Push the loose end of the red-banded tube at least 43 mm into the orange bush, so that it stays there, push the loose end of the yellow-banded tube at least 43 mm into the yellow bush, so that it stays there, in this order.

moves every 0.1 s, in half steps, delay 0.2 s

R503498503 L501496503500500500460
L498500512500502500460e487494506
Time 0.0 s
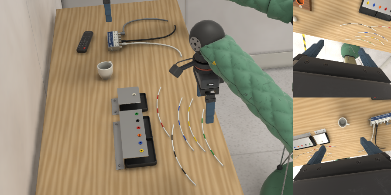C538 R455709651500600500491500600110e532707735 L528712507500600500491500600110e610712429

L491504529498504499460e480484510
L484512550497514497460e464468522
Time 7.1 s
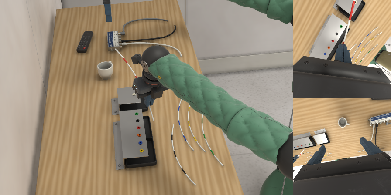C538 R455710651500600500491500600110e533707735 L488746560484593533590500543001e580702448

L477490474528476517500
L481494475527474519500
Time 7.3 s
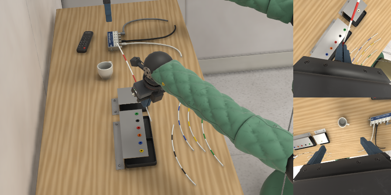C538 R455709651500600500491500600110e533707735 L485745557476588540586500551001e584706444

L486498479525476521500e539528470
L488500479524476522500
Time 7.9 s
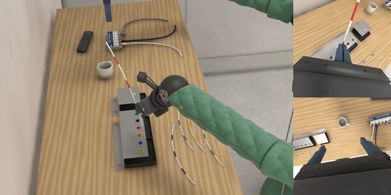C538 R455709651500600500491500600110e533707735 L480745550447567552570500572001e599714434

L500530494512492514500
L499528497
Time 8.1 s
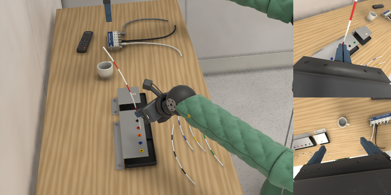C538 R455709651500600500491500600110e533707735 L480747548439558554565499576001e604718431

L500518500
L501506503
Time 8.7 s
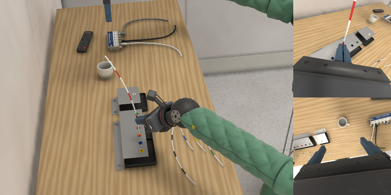C538 R455710651500600500491500600110e532707735 L480752547435553554564499577001e607723429

hold
L501496504
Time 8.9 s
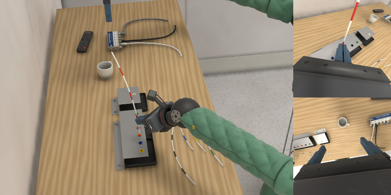C538 R455709651500600500491500600110e532707735 L480752547435553554564499577001e607723429

L502496507
L502496507
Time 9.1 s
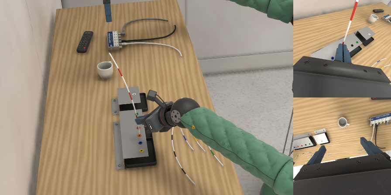C538 R455710651500600500491500600110e532707735 L480752547435553554564499577001e607723429

hold
hold
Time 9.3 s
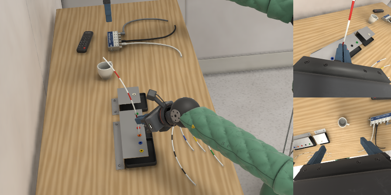C538 R455709651500600500491500600110e533707735 L480752547435553554564499577001e606723429

hold
hold
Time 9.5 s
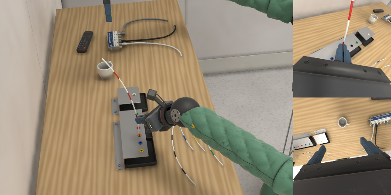C538 R455710651500600500491500600110e533707735 L480752547435553554564499577001e606723429

hold
hold
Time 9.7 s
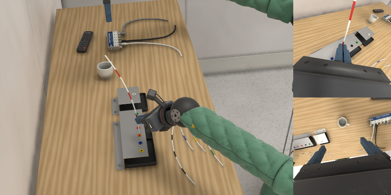C538 R455709651500600500491500600110e532707735 L480752547435553554564499577001e606723429

hold
hold
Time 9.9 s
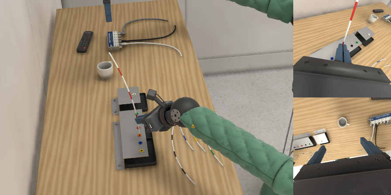C538 R455709651500600500491500600110e532707735 L480752547435553554564499577001e606723429

hold
hold
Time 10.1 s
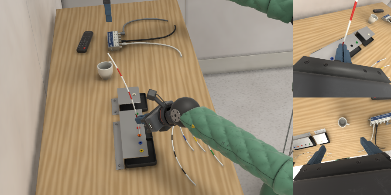C538 R455709651500600500491500600110e532707735 L480752547435553554564499577001e606723429

hold
hold
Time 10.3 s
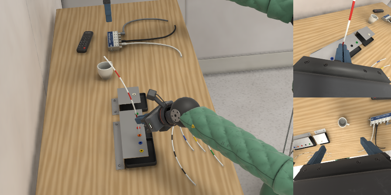C538 R455709651500600500491500600110e532707735 L480752547435553554564499577001e606723429

L503500505
L504502508
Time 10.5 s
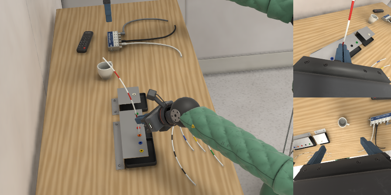C538 R455709651500600500491500600110e532707735 L480752547435553554564499577001e606723429

hold
L503500503
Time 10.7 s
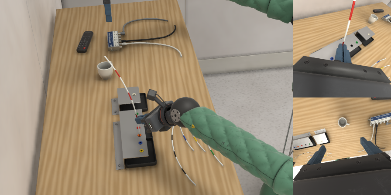C538 R455709651500600500491500600110e532707735 L480753548435553554564499577001e606723429

L501502503
L501504503
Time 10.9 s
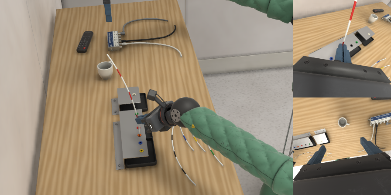C538 R455710651500600500491500600110e532707735 L480753548435553554564499577001e606723429

L501506503
L504506501e490502505
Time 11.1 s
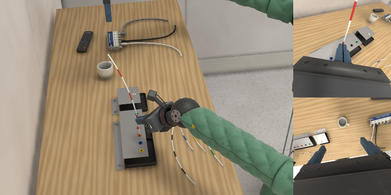C538 R455709651500600500491500600110e532707735 L480754548435553554564499577001e606723429

L504504501e490500505
Le490498505
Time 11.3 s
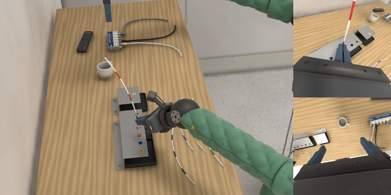C538 R455710651500600500491500600110e532707735 L480755548435553554564499577001e606724429

hold
hold
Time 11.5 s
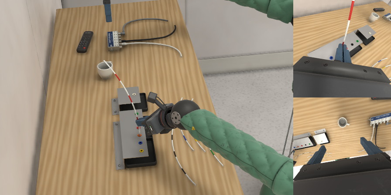C538 R455709651500600500491500600110e532707735 L480755548435553554564499577001e606723429

L501496503
hold
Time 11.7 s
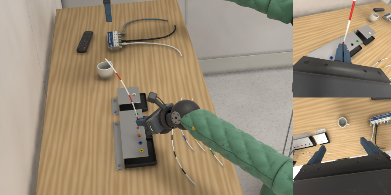C538 R455710651500600500491500600110e532707735 L480755548435553554564499577001e606723429

L501504503
L501516503
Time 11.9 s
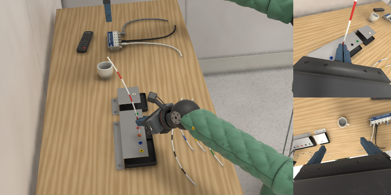C538 R455709651500600500491500600110e532707735 L480755548435553554564499577001e606723429

L501526503
L501530503
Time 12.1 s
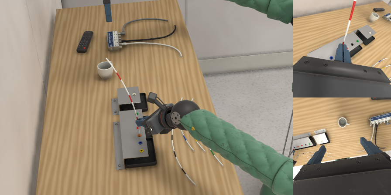C538 R455709651500600500491500600110e532707735 L480756548435553554564499577001e606723429

L503530503
L504528501
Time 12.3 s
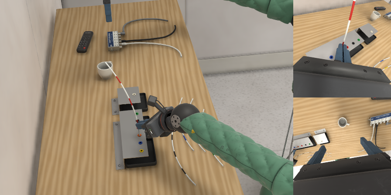C538 R455710651500600500491500600110e532707735 L480759548435553554564499577001e606724429

L502518501
L501510503
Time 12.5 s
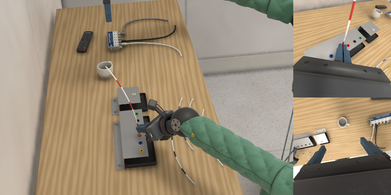C538 R455710651500600500491500600110e532707735 L480763548435553554564499577001e605726430

L501504503
hold
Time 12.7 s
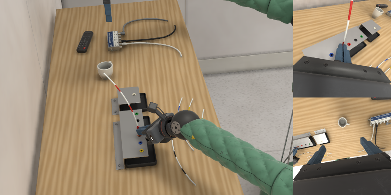C538 R455709651500600500491500600110e532707735 L480765548435553554564499577001e606727429

L501502503500500500500
hold
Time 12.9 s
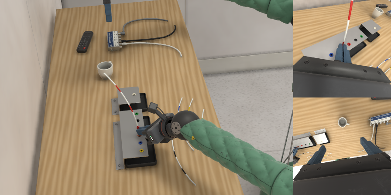C538 R455709651500600500491500600110e532707735 L480765548435553554564500577001e605727429

hold
hold
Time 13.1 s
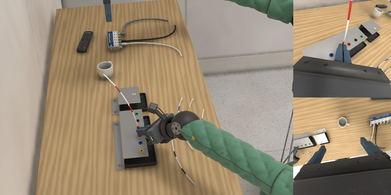C538 R455709651500600500491500600110e532707735 L480765548435552554564500577001e606727429

hold
hold
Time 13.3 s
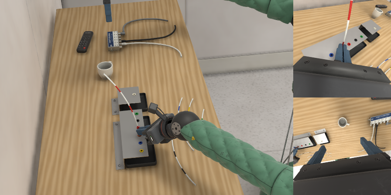C538 R455710651500600500491500600110e532707735 L480765548434552555564500577001e606727429

hold
hold
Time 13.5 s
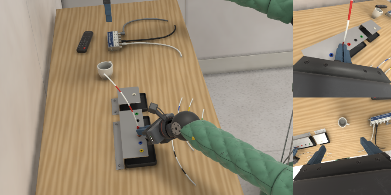C538 R455710651500600500491500600110e532707735 L480765548434552555564500577001e606727429

L501502503498500499519
hold
hold
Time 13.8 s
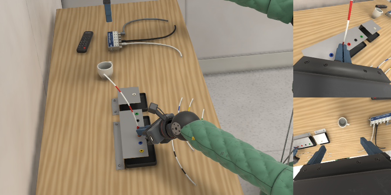C538 R455710651500600500491500600110e532707735 L480765548434552555564500577001e606727429

hold
L509488497
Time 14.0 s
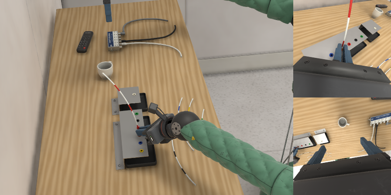C538 R455710651500600500491500600110e532707735 L480765548435553554564500577017e606727429

L521480488
L534472479495502496500
